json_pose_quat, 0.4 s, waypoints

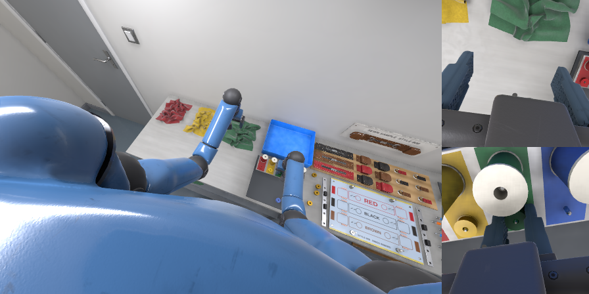R 499 -211 856, 0 -1 -100, 0 -100 1, 23. L 587 148 1086, 20 0 -98, 0 -100 0, 94. Base. Camera 90 23 1752, 44 17 -88, 36 -93 0
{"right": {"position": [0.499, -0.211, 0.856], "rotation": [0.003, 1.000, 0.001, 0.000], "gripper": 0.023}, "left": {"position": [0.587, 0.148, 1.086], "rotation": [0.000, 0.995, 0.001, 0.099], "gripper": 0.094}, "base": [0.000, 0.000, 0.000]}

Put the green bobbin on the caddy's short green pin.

{"right": {"position": [0.499, -0.211, 0.855], "gripper": 0.035}}
